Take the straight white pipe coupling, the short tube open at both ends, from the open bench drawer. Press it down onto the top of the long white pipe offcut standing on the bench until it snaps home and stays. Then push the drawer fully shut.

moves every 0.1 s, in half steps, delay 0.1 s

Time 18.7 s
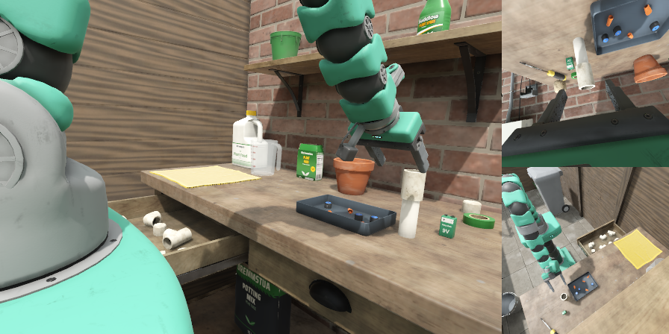C510 R574521393560564547438500579072e511424351

R461500528498494502500
R440502545498492502496
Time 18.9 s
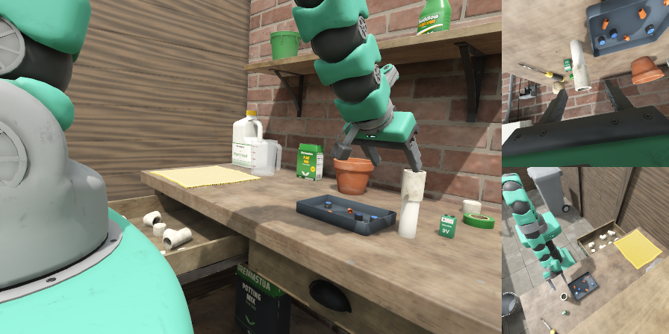C510 R570521396559565548437500578069e508424354

R425504553497490504491
R411506563497488504500
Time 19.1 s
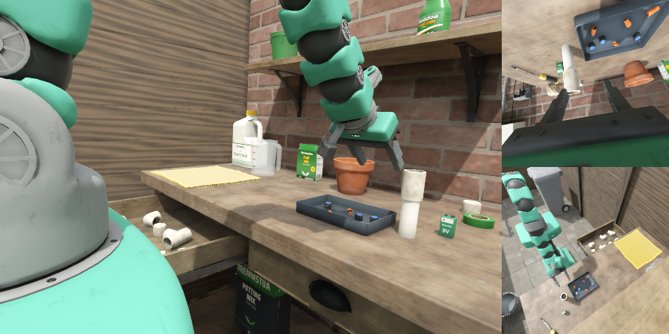C510 R562522402557566549434500575060e502424359

R407506564497488504496
R403506564497488504500
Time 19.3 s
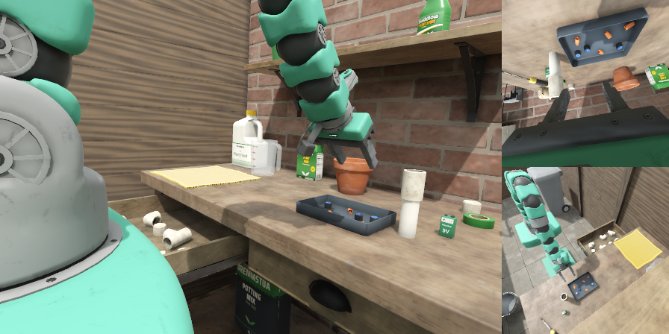C510 R553523409554567551431500573056e494424365

R403508560497488504495
R404508558497490504500
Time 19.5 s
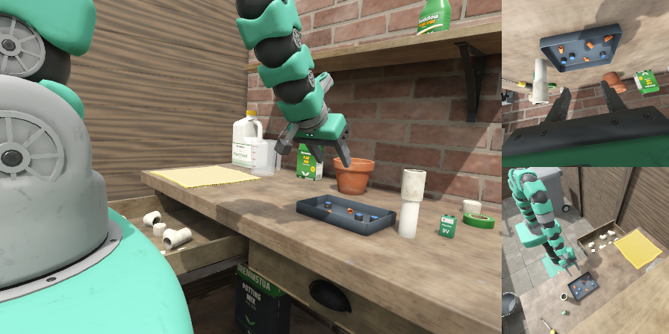C510 R542524416551568552428500570051e486424370

R400510555497490504495
R397510550497490504500
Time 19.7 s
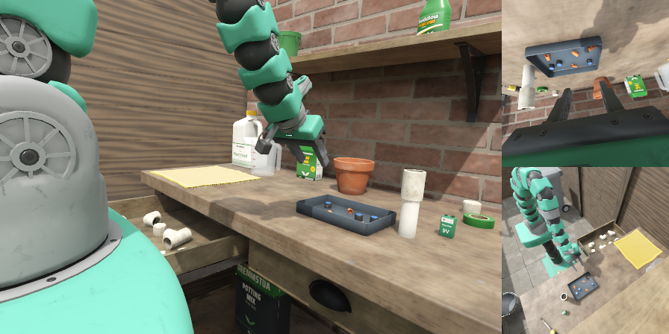C510 R531525422549569553426501567046e477425375

R397510547497492504495
R398512545497492504500
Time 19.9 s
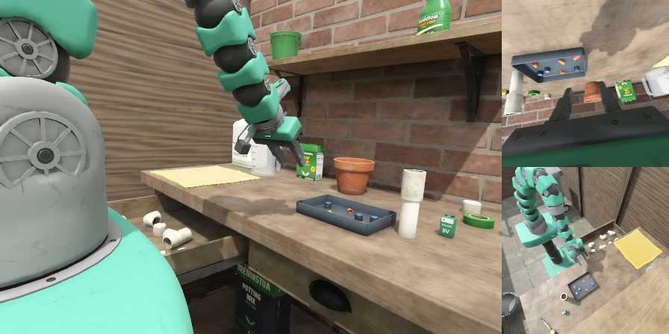C510 R520526427547570554424501565041e467426379

R394514540499494504495
R393516534500494502500
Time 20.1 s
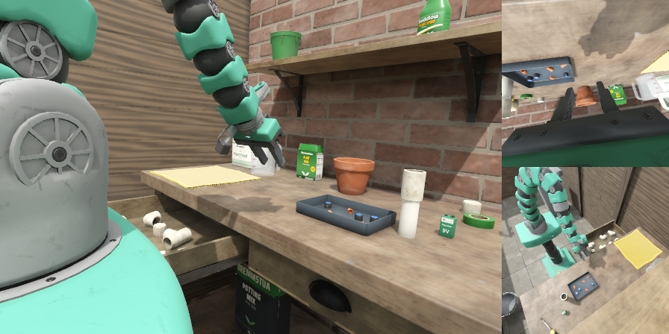C510 R509528432545571555423500563036e457428382

R390516527498496502495
R392518519498498502500
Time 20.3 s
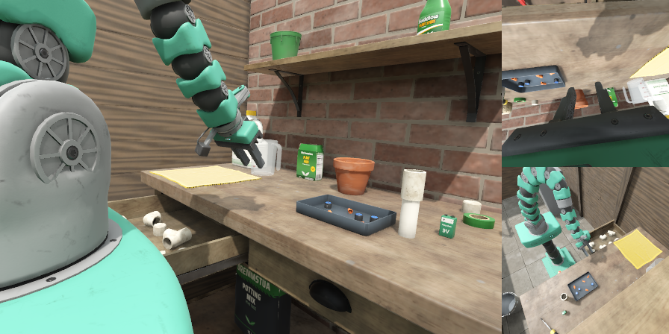C510 R498530435544571555422500562031e444431383

R392520515500498502496
R391522509
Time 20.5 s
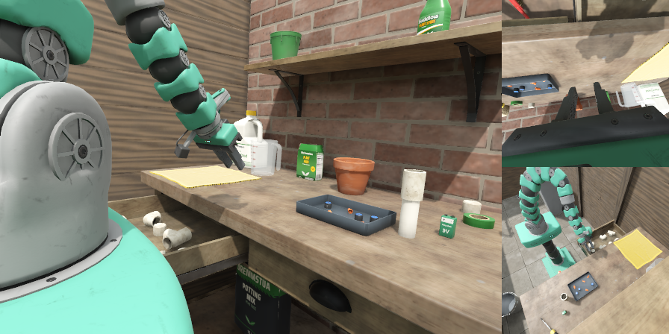C510 R486532437543571555421500562027e432434383

R392524503500500500496
R391524495500502500500
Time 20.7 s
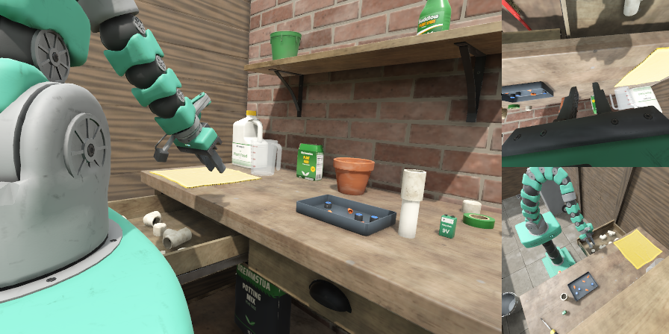C510 R474535437544571555421500562023e419438382

R390524489500504500496
R396526481500504498500
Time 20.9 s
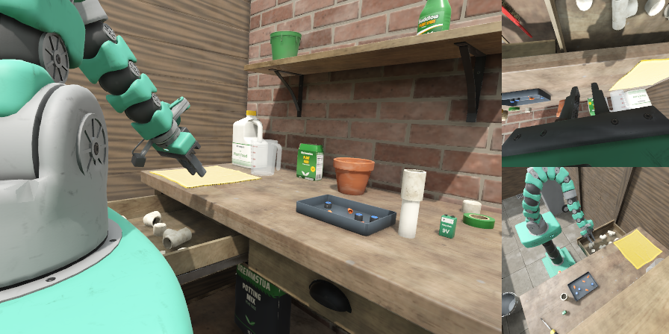C510 R462538436545570555422500563019e405444377

R397530475500506498496
R399528470502508498500
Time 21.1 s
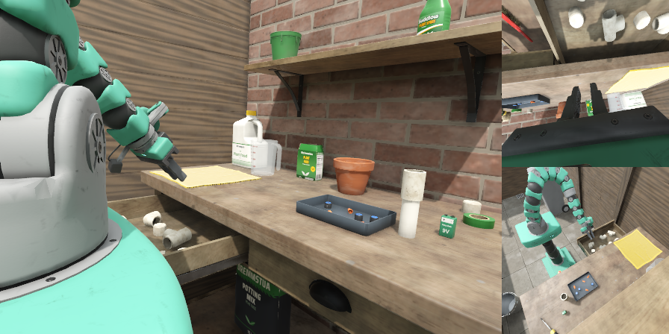C510 R451541434546569555424500565015e391451370

R402526466500508498496
R414526466498508498500
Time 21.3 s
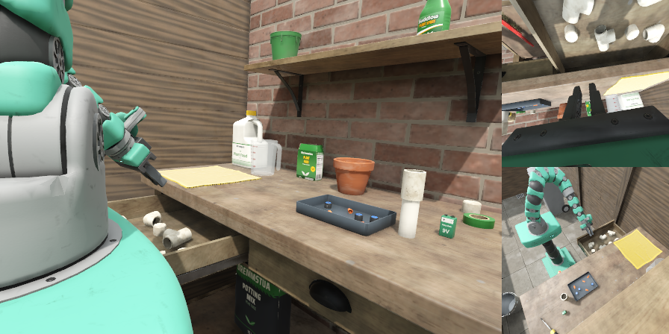C510 R440544431548568555425500567011e380460359

R426524470498508498500e453544438
R425522472500508498500
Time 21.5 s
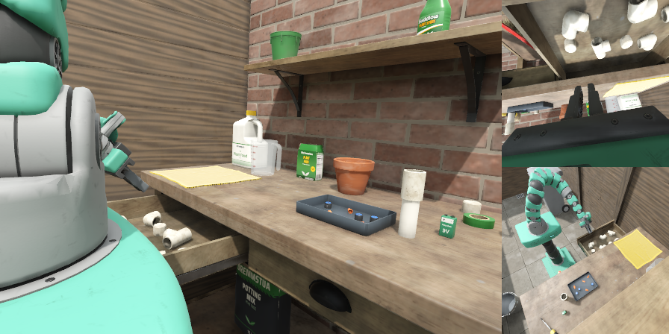C510 R431547428550568554427500569011e375466351

R418522471502510498500
R409524471502510498496
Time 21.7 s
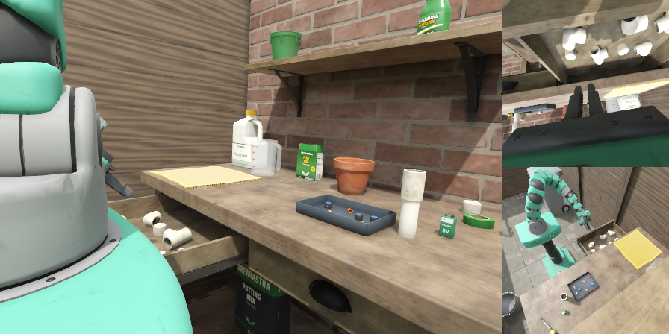C510 R422550424553567553429500571011e370468347

R411532474502510498500
R419546477500508498495
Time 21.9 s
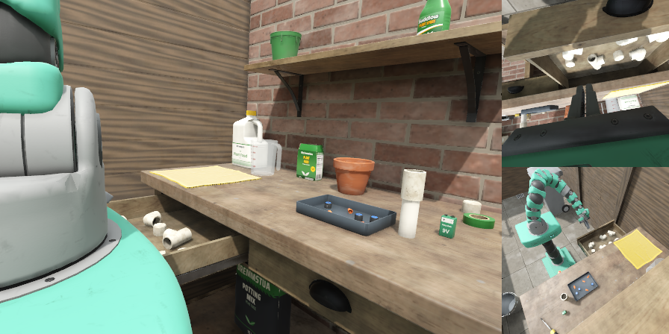C510 R411554421555566552432499573005e366469345

R432560483500506498500
R447572492502506500500
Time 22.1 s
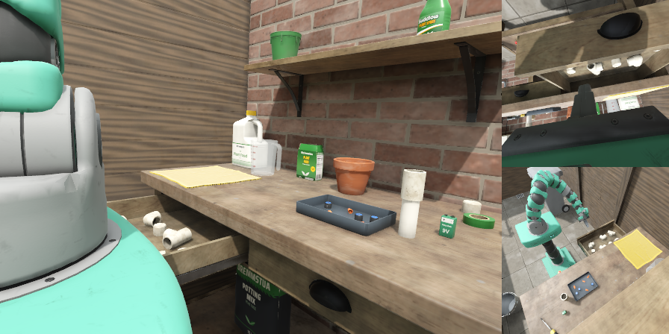C510 R403560419557565551433500575000e363473346

R470584497500506500500
R487588506
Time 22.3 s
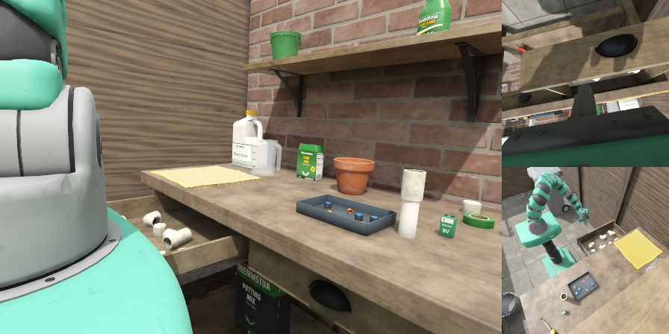C510 R399570418559564550435500576000e362479350

R502588512500502502500e501554569
R512580516e505552568
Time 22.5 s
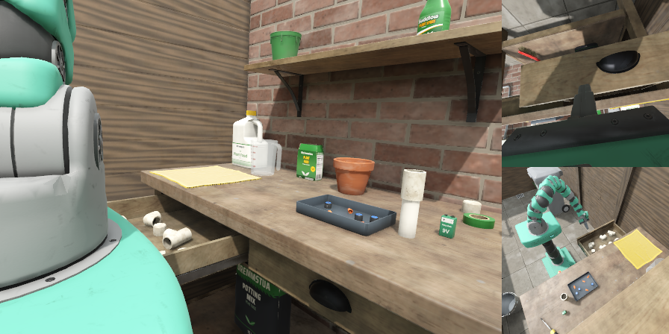C510 R399580419559564549436500577000e362485357

R510564512e506544552
R509544509e509532534
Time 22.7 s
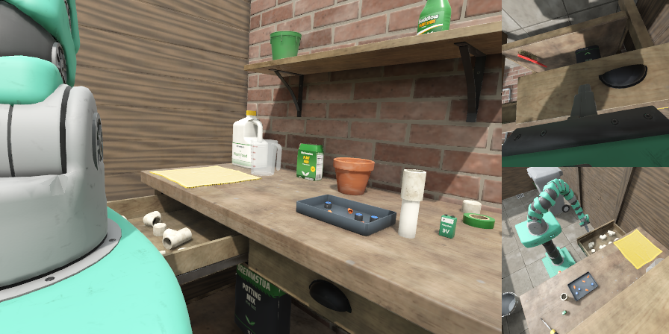C510 R400587420559564549436500577000e363490363

R505524505e505518521
R504510503e500508510
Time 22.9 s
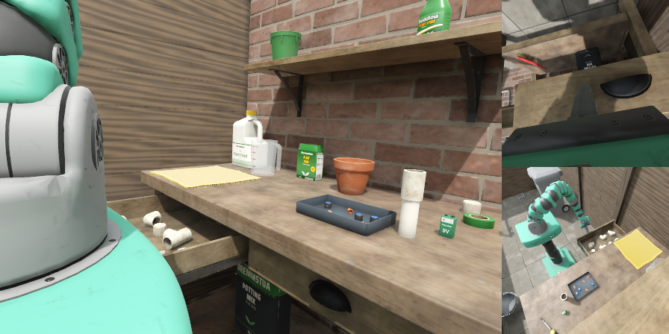C510 R401591421559564549436500577000e363493366

hold
hold
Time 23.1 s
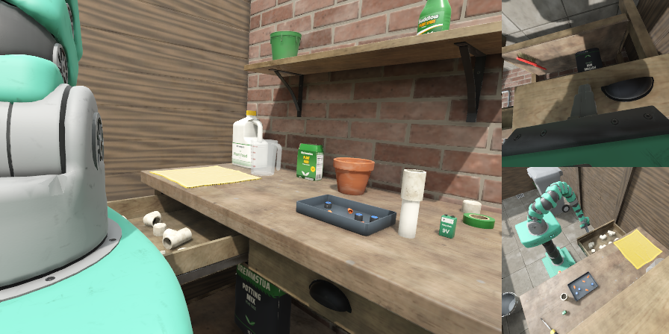C510 R401591421559565549436500577000e363493366

hold
hold
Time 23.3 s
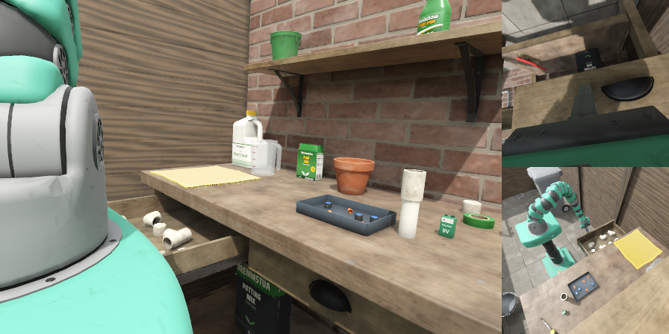C510 R401591421558565549436500577000e363493366

R504498503
R505498505
R511498510e500498514
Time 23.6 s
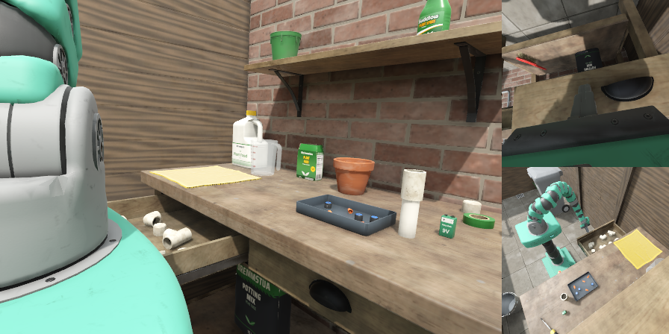C510 R401591421559565549436500577000e364493366

R516498515e503498521
R522498518
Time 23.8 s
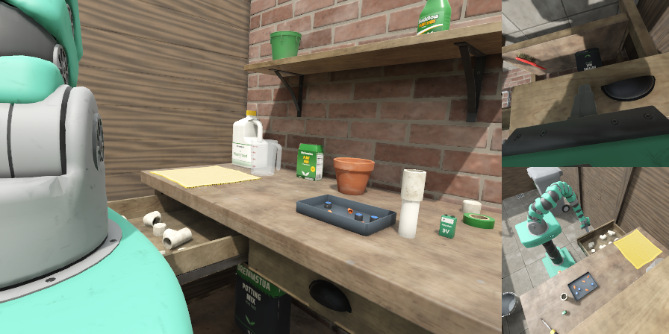C510 R403591422559565549436500577000e364493369

R527498522
R532500527502500498500
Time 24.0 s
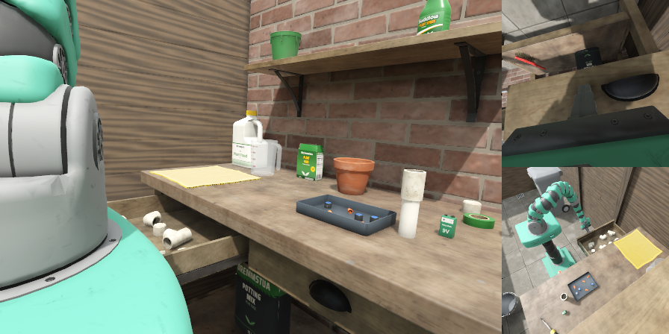C510 R405591424558565549436500577000e366493371

R545500537505500497500e529514535
R559502550505500495500e537516550
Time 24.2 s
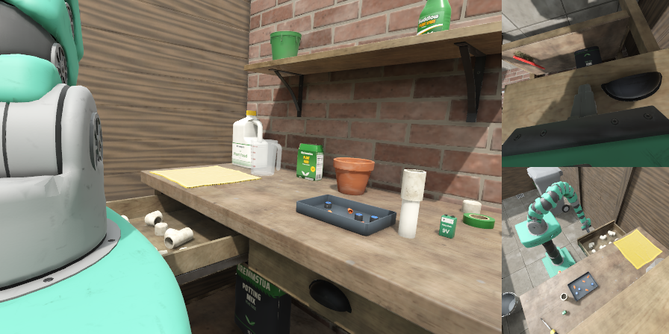C510 R408591427559564550436500577000e368493374

R566504557505500493500e545520558
R573506562505500493500
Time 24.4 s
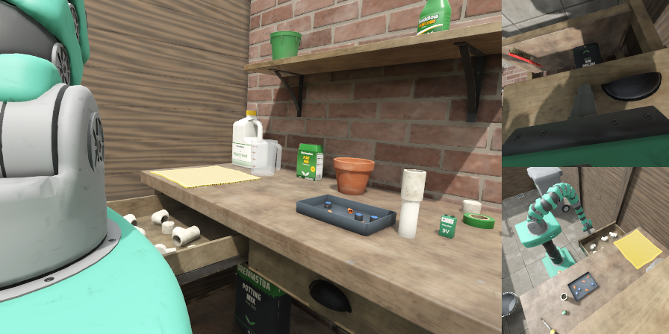C510 R414591432560562551436500576000e373495379

R573508562505500493500e561524562
R573508562507500493500e561526564
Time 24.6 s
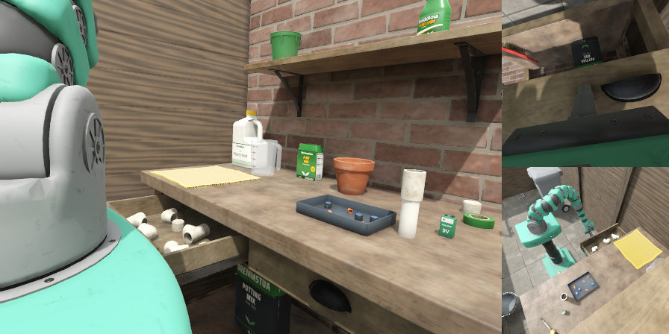C510 R422592438562559552436500577000e379497386

R575508563507500493500e565526561
R575508561507500493500e570526558
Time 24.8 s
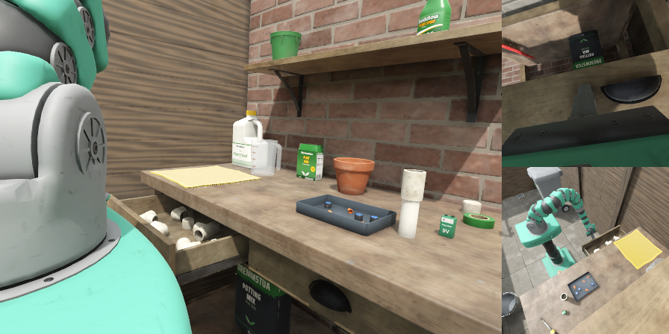C510 R429593445564556553436500577000e385500392

R577508561505500493500
R577508561505500495500
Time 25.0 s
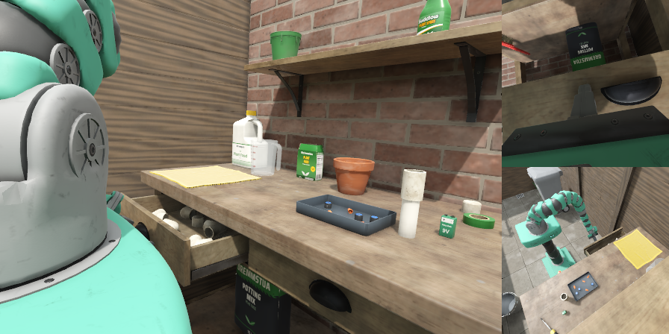C510 R436594451565553555436500577000e393502398

R577508561507500495500
R573508560507500493500
